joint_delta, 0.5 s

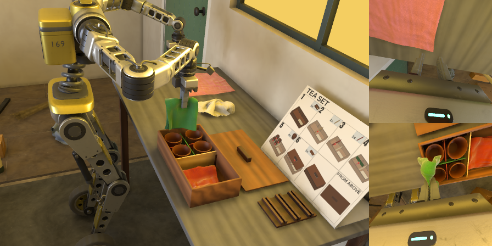R joints 73 79 -73 126 -93 92 44, 334 -314 190, -1 0 -100, 4 -100 0, 3. L joints 84 46 -103 77 90 -72 -58, 512 302 82, 0 0 -100, -100 -2 0, 32. Torso joints 435. Base. Camera -58 -1337 803, 31 79 -53, 94 -32 7

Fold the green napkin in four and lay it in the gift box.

R476611516363519471257497 B500500500
